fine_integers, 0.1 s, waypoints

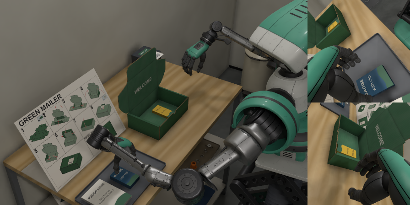R 516 -230 946, 5 13 -99, 33 93 14, 36, tips 15 21 124, 21 72 125, 4 72 125, -12 72 122, -28 75 109. L 476 373 889, -1 2 -100, 1 100 2, 74, tips 15 -2 124, 21 -91 126, 4 -91 126, -12 -92 122, -27 -90 109. Base. Camera -186 1189 1954, 44 -67 -60, -84 -54 -1
51630,-22956,94629,5335,30633,2095,3576,1518,2132,12426,2108,7223,12516,363,7194,12540,-1214,7226,12193,-2763,7507,10896,47594,37347,88885,-173,-31321,-262,7430,1506,-197,12446,2128,-9146,12556,360,-9110,12562,-1234,-9180,12169,-2681,-8950,10899,0,0,0

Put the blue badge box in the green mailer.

51702,-22954,94668,5206,30651,2006,3584,1531,2110,12428,2105,7229,12514,366,7201,12537,-1211,7232,12190,-2768,7511,10894,47594,37347,83385,-247,-31302,-280,7481,1510,-177,12444,2123,-9209,12552,364,-9130,12563,-1228,-9177,12167,-2767,-9314,10724,-31,59,1
